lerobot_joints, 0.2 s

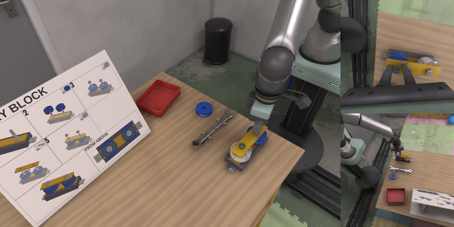R joints 16 37 27 94 -20 54 94, 588 36 76, 0 0 -100, 97 26 0, 26. Torso joints 466. Camera 1095 220 662, -46 -52 -72, -70 71 -6
{"j1.pos": 15.8, "j2.pos": 36.6, "j3.pos": 27.4, "j4.pos": 94.2, "j5.pos": -19.7, "j6.pos": 54.3, "j7.pos": 93.8, "grip.pos": 24, "t1.pos": 466.3}

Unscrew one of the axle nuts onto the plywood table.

{"j1.pos": 10.5, "j2.pos": 35.1, "j3.pos": 19.8, "j4.pos": 94.3, "j5.pos": -14.0, "j6.pos": 53.1, "j7.pos": 117.6, "grip.pos": 24, "t1.pos": 466.4}
